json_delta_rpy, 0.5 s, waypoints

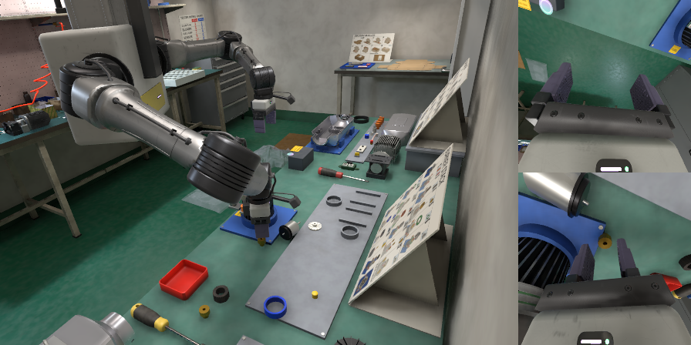R 377 -151 52, 0 0 -100, 2 -100 0, 38. L 400 250 232, 0 0 -100, -38 -92 0, 94. Base. Camera 430 -943 637, -5 89 -45, 100 2 -8

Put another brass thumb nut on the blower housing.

{"right": {"position": {"x": 0.0, "y": 0.0, "z": -34.0}, "rotation": {"roll": 0.0, "pitch": -0.1, "yaw": -0.8}}, "left": {"position": {"x": -0.2, "y": 0.0, "z": 0.8}, "rotation": {"roll": -0.4, "pitch": 0.0, "yaw": 0.5}}, "base": {"forward": 0.1, "left": 0.3, "turn_left": 0.0}}
